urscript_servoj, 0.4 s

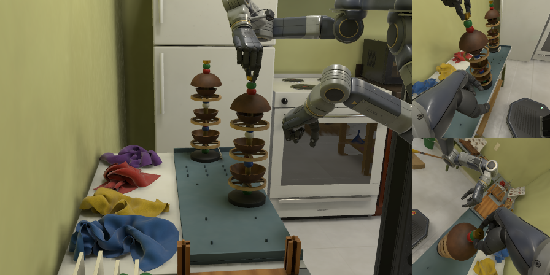R joints 15 90 -72 73 109 -79 -41, 470 55 406, 0 -1 -100, -17 98 -1, 13, tips 15 27 124, 15 67 126, 6 43 74, -10 40 66, -22 39 59. L joints 85 38 -72 108 81 -96 -22, 354 217 253, -29 -31 -91, -72 70 0, 19, tips 15 -23 125, 16 -71 125, 6 -43 74, -10 -40 66, -22 -39 60. Torso joints 734. Base. Camera 747 1347 601, -11 -95 -28, -99 11 1
servoj([0.2629, 1.5655, -1.2641, 1.2813, 1.8999, -1.3812, -0.7193]) # right
rq_move(220) # right
set_thumb([0.015, 0.027, 0.124]) # right
set_index([0.015, 0.067, 0.126]) # right
set_middle([0.006, 0.043, 0.074]) # right
set_ring([-0.010, 0.040, 0.066]) # right
set_little([-0.022, 0.039, 0.059]) # right
servoj([1.4886, 0.6577, -1.2526, 1.8865, 1.4200, -1.6824, -0.3863]) # left
rq_move(203) # left
set_thumb([0.015, -0.023, 0.125]) # left
set_index([0.016, -0.071, 0.125]) # left
set_middle([0.006, -0.043, 0.074]) # left
set_ring([-0.010, -0.040, 0.066]) # left
set_little([-0.022, -0.039, 0.060]) # left
set_torso([0.734])
set_base([0.000, 0.000, 0.0000])

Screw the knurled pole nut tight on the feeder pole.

servoj([0.3781, 1.6803, -1.3910, 1.6110, 1.5576, -1.1151, 0.2185]) # right
rq_move(255) # right
set_thumb([0.016, 0.043, 0.119]) # right
set_index([0.018, 0.049, 0.120]) # right
set_middle([0.006, 0.044, 0.070]) # right
set_ring([-0.010, 0.040, 0.062]) # right
set_little([-0.020, 0.040, 0.056]) # right
servoj([1.4912, 0.6553, -1.2547, 1.8852, 1.4181, -1.6822, -0.3898]) # left
rq_move(204) # left
set_index([0.015, -0.071, 0.125]) # left
set_little([-0.021, -0.039, 0.060]) # left
set_torso([0.735])
set_base([0.000, 0.000, -0.0001])
